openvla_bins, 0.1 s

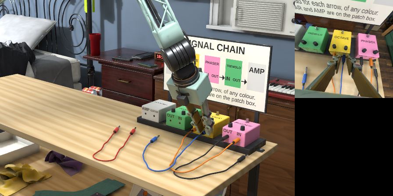R 203 104 1613, 32 71 63, 77 19 -60, 26. Camera 640, 1 -96 -29

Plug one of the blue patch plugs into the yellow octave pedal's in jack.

128 128 127 128 128 128 44
